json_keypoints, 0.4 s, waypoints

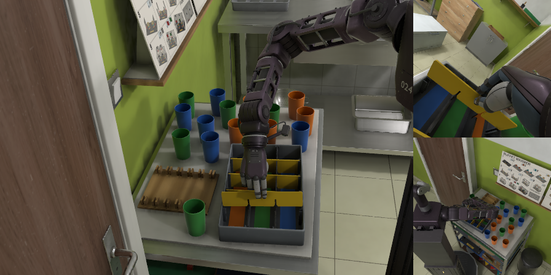R 406 -161 116, 2 14 -99, 54 83 13, 0, tips 12 34 104, 19 43 106, 5 43 105, -8 32 50, -17 33 46. Base. Camera 853 617 934, -30 -76 -58, -91 42 -7
{"arm": {"points": [404.2, -177.6, 234.5, 400.9, -169.0, 114.5, 411.7, -152.3, 117.0], "thumb": [12.2, 33.7, 103.7], "index": [19.2, 42.8, 105.5], "middle": [5.2, 43.0, 104.8], "ring": [-8.2, 31.9, 50.0], "little": [-17.4, 32.6, 46.4]}, "base": [0.0, 0.0, 0.000]}

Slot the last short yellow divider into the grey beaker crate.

{"arm": {"points": [404.1, -178.0, 226.4, 401.1, -169.3, 106.3, 412.0, -152.7, 108.9], "thumb": [17.6, 66.9, 82.7], "index": [14.9, 23.6, 95.4], "middle": [3.6, 26.5, 93.6], "ring": [-8.4, 31.7, 49.6], "little": [-16.9, 32.7, 46.6]}, "base": [-0.1, 0.0, 0.000]}
